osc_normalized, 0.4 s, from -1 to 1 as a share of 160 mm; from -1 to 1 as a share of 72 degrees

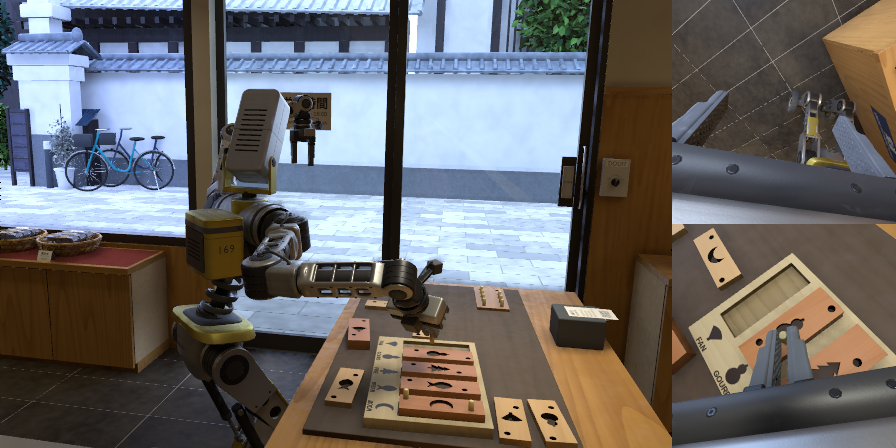R 158 -631 951, 66 27 -70, 38 -93 0, 8. L 432 377 1220, 0 0 -100, 0 -100 0, 110. Base. Camera -669 -1504 1403, 55 82 -19, 83 -55 2

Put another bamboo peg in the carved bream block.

[-0.553, -0.301, -0.017, 0.000, 0.000, 0.000, 1.00, 0.000, 0.000, 0.000, 0.000, 0.000, 0.000, -1.00, 0.000, 0.000, 0.000]
